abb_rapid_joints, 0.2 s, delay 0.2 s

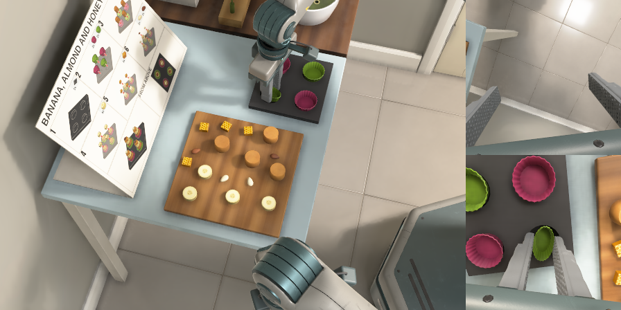R joints 105 72 -117 108 -90 76 -97, 521 -478 30, 0 0 -100, 74 67 0, 28. L joints 107 17 -92 73 104 -98 56, 688 78 260, 0 0 -100, 0 100 0, 128. Torso joints 591. Base. Camera 802 283 1307, -10 -44 -89, -96 27 -2
T_ROB_R: MoveAbsJ [104.7,71.7,-117.2,107.9,-89.8,76.0,-96.9], vmax, fine, tool0;
T_ROB_R: g_MoveTo 27.8;
T_ROB_L: MoveAbsJ [106.8,17.4,-91.5,72.5,104.1,-98.1,55.9], vmax, fine, tool0;
T_ROB_L: g_MoveTo 128.0;
Set_torso [590.9];
Set_base [0.0,0.0,0.0];

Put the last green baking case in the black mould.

T_ROB_R: MoveAbsJ [104.6,71.7,-117.2,108.0,-89.9,75.8,-96.9], vmax, fine, tool0;
T_ROB_R: g_MoveTo 63.8;
